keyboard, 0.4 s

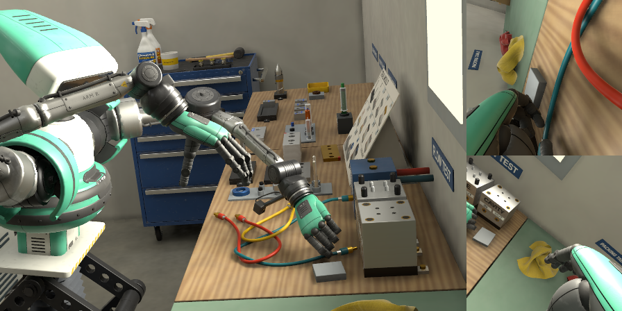R -76 394 1209, 0 100 0, 99 0 -11, 96, tips 15 -12 123, 21 106 124, 4 106 125, -13 107 122, -28 104 102. L 158 678 1448, 58 81 -7, 11 0 99, 8, tips 17 -30 106, 18 -64 108, 6 -43 73, -10 -40 66, -21 -39 60. Base. Camera 1537, -3 28 96, 99 10 0

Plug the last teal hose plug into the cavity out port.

L> a6 r28 k5 e7 j1 middle 0 0 2
